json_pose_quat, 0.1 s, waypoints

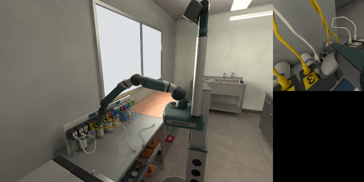R 747 96 174, 46 -52 -72, 0 81 -59, 1, tips 22 36 106, 19 59 108, 7 46 63. Base. Camera -5 1002 768, 37 -90 -25, -93 -37 -4
{"arm": {"position": [0.747, 0.096, 0.174], "rotation": [0.228, -0.072, 0.923, -0.300], "gripper": 0.001, "thumb": [0.022, 0.036, 0.106], "index": [0.019, 0.059, 0.108], "middle": [0.007, 0.046, 0.063]}, "base": [0.000, 0.000, 0.000]}

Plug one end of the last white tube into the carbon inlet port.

{"arm": {"position": [0.746, 0.096, 0.172], "rotation": [0.234, -0.069, 0.922, -0.299], "gripper": 0.000, "thumb": [0.020, 0.057, 0.093], "index": [0.022, 0.039, 0.094]}, "base": [0.000, 0.000, -0.002]}
